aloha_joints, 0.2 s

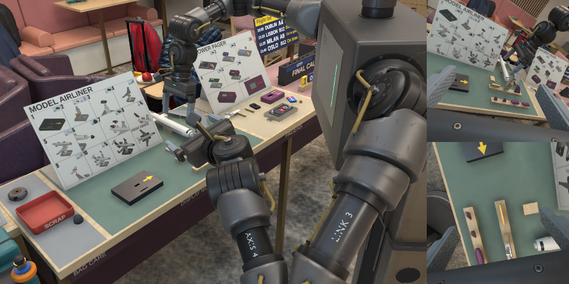R joints 98 50 -111 101 -61 2 -89, 547 -329 192, 14 17 -97, 77 -64 0, 110. L joints 35 42 -42 142 -34 -32 -88, 441 55 345, 51 -84 -19, -78 -55 30, 110. Torso joints 879. Base. Camera 319 826 787, 8 -85 -52, -100 -7 -3
[0.614, 0.738, -0.732, 2.485, -0.599, -0.561, -1.530, 1.00, 1.715, 0.866, -1.940, 1.766, -1.071, 0.038, -1.551, 1.00, 0.879, 0.000, 0.000, 0.000]

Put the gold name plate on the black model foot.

[0.615, 0.737, -0.732, 2.484, -0.600, -0.561, -1.530, 1.00, 1.704, 0.863, -1.941, 1.759, -1.062, 0.033, -1.557, 0.64, 0.879, 0.000, 0.000, 0.000]
